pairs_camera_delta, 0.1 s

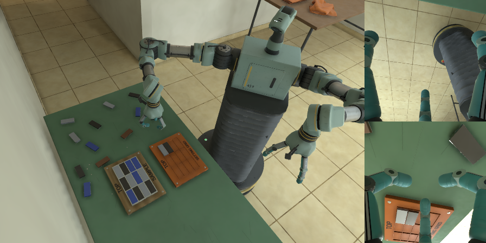R -144 16 1265, -7 65 76, 94 -21 27, 45, tips 0 -30 132, 26 15 132, -27 15 133. L 387 141 910, -8 64 76, -95 -27 13, 142, tips 0 82 147, 71 -41 147, -71 -41 147. Base. Camera 1830, 8 -64 -76

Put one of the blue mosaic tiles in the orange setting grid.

R: position x=-38 y=-42 z=+32 rotation rx=-0.3 ry=+4.1 rz=+5.1 grip=+1 thumb thumb_x=+0 thumb_y=+0 thumb_z=+0 index index_x=+0 index_y=+0 index_z=+0 middle middle_x=+0 middle_y=+0 middle_z=+0 | L: position x=+0 y=+0 z=+0 | base forward=+0 left=+0 turn_left=+0.0
